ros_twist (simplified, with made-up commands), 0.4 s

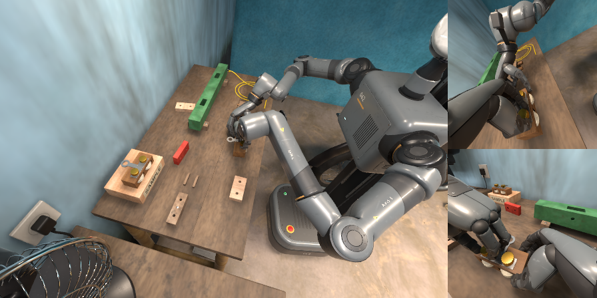R 530 -56 29, -14 56 -82, 99 2 -15, 43, tips 16 17 123, 26 76 124, 6 76 124, -14 43 56. L 521 22 57, -1 1 -100, -15 99 1, 20, tips 17 -29 124, 25 -64 124, 6 -66 124, -13 -41 59. Base. Camera 608 555 674, -1 -62 -78, -100 -6 6

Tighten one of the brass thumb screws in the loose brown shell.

right_twist: {linear: {x: 0.000, y: 0.000, z: 0.000}, angular: {x: 0.00, y: 0.00, z: 0.00}}
right_gripper: {position: 0.028}
right_thumb: {thumb_x: 0.000, thumb_y: 0.000, thumb_z: 0.000}
right_index: {index_x: 0.000, index_y: 0.000, index_z: 0.000}
right_middle: {middle_x: 0.000, middle_y: 0.000, middle_z: 0.000}
right_ring: {ring_x: 0.000, ring_y: 0.000, ring_z: 0.000}
left_twist: {linear: {x: 0.003, y: -0.002, z: 0.000}, angular: {x: 0.00, y: -0.01, z: 2.02}}
left_gripper: {position: 0.024}
left_thumb: {thumb_x: 0.000, thumb_y: 0.003, thumb_z: 0.000}
left_index: {index_x: 0.001, index_y: -0.002, index_z: 0.000}
left_middle: {middle_x: 0.000, middle_y: 0.001, middle_z: 0.000}
left_ring: {ring_x: 0.000, ring_y: 0.000, ring_z: 0.009}
cmd_vel: {linear: {x: 0.000, y: 0.000}, angular: {z: 0.000}}
